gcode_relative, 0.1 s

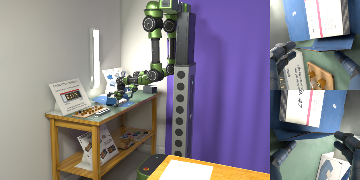R 514 -162 56, 71 33 -62, 56 26 79, 80, tips 0 -49 146, 12 48 147, -12 48 147. L 500 110 54, 75 -25 -62, -58 20 -79, 80, tips 0 50 146, 12 -48 147, -12 -48 147. Base. Camera -692 2249 618, 40 -90 -19, -91 -41 1

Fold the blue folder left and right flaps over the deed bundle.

T1 G91 G1 X-0.4 Y2.7 Z0.8 A0.0 B0.0 C0.0 S79.9
T2 G91 G1 X0.1 Y-5.1 Z1.8 A0.0 B0.0 C0.0 S80.7
